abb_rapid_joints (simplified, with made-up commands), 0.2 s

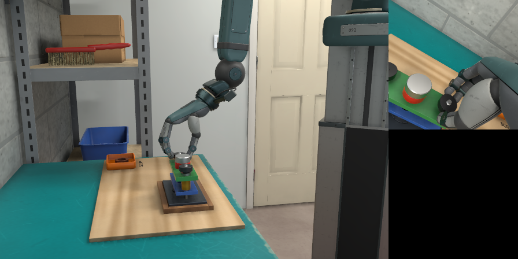R joints 45 67 108 -37 16, 456 -365 100, 21 3 -98, 52 -85 9, 27, tips 14 25 124, 23 68 126, 6 65 124. Torso joints 855. Base. Camera 1235 104 350, -86 -47 -21, -48 88 -1
MoveAbsJ [45.3,66.5,107.7,-37.4,16.3], v10, fine, tool0;
g_MoveTo 26.5;
Set_thumb [13.5,24.9,124.4];
Set_index [23.5,67.6,125.5];
Set_middle [5.5,65.3,124.3];
Set_torso [855.4];
Set_base [0.0,0.0,0.0];

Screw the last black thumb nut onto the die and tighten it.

MoveAbsJ [44.3,66.0,106.9,-35.3,1.8], v50, fine, tool0;
g_MoveTo 35.1;
Set_thumb [13.2,21.8,124.1];
Set_index [23.4,71.5,125.6];
Set_middle [6.0,71.9,125.2];
